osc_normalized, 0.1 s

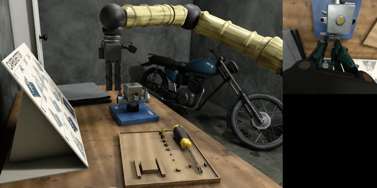R 776 -221 940, 1 1 -100, -2 100 1, 19. Camera 746 655 1164, -8 -96 -28, -100 8 1

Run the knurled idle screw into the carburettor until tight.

[-0.005, 0.015, 0.000, 0.001, -0.006, 0.183, 0.65]
